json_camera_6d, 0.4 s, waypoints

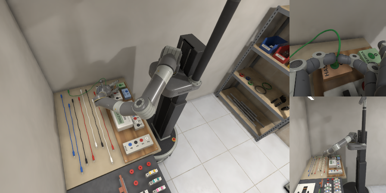R -330 -94 1361, -7 -44 90, 100 -7 5, 1, tips 0 -15 158, 30 101 174, 0 9 159, -30 97 175. Base. Camera 1952, 11 -64 -76
{"arm": {"position": [-0.330, -0.094, 1.361], "rotation": [-0.041, -0.895, -0.443, 0.997, -0.069, 0.046], "gripper": 0.001, "thumb": [0.000, -0.015, 0.158], "index": [0.030, 0.101, 0.174], "middle": [0.000, 0.009, 0.159], "ring": [-0.030, 0.097, 0.175]}, "base": [0.000, 0.000, 0.000]}

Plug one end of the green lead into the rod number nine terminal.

{"arm": {"position": [-0.330, -0.085, 1.370], "rotation": [-0.035, -0.902, -0.431, 0.997, -0.064, 0.053], "gripper": 0.000, "thumb": [0.000, -0.008, 0.154], "index": [0.030, 0.099, 0.175], "middle": [0.000, -0.002, 0.153], "ring": [-0.030, 0.095, 0.176]}, "base": [-0.001, 0.000, 0.000]}
